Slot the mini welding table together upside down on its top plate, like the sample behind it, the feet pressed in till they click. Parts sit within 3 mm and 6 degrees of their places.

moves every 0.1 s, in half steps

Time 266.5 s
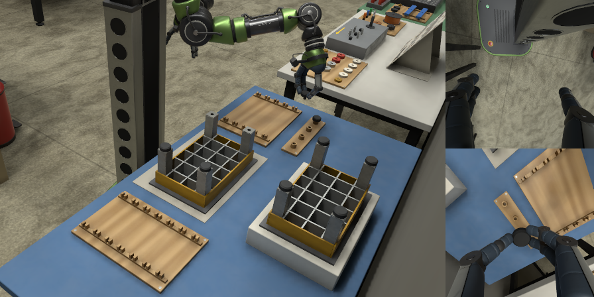C537 R580658545500600501455499589021t500481644i512519646m488521647e489617562 L472686677491599504411490545126t500575645i512426647m488426647e428581691

R382498404503500502500
R380500406
R382500407
R382500407500500503500
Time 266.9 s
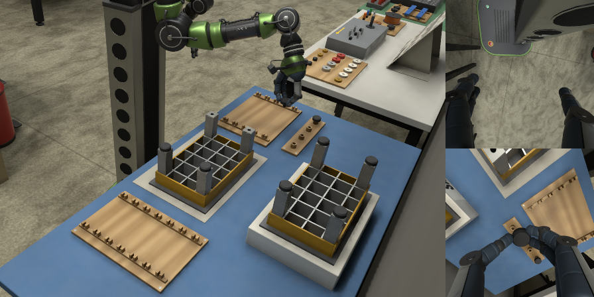C537 R561658530499600503455497589021t500481644i512519646m488521647e473621560 L472686677491599504411490545126t500575645i512426647m488426647e428581691

R382500407
R382500407502500501500
R385502409502500501500
R400512423
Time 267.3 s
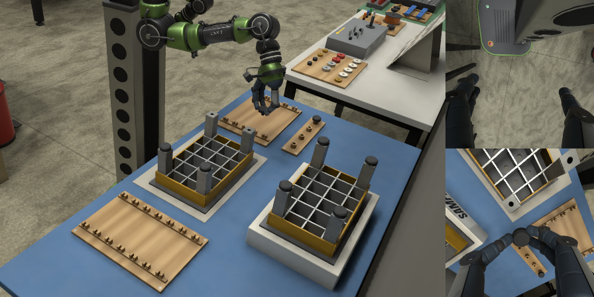C537 R542658515499600504455496589021t500481644i512519646m488521647e460622561 L472686677491599504411490545126t500575645i512426647m488426647e428581691

R423522439
R452528464
R477526481
R492518494
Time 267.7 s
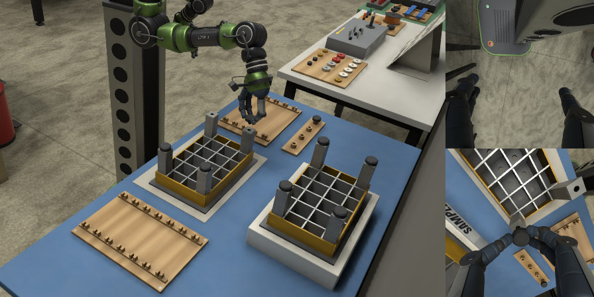C537 R534662509498600504455495589021t500482644i512519646m488521647e454622564 L471686677491599504411490545126t500575645i512426647m488426647e428581691

hold
hold
hold
R500500500
hold
hold
hold
R502500501
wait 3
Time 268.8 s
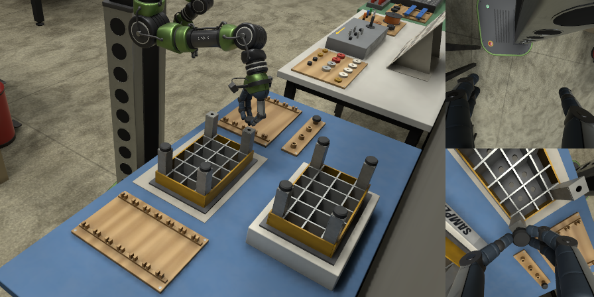C537 R534663509498600504455496589021t500482644i512519646m488521647e454622564 L472686677491599504411490545126t500575645i512426647m488426647e428581691

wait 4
R501508496502500501500
R501514491503500500500t500524489i500478490m500475489
R501518491
R501516496
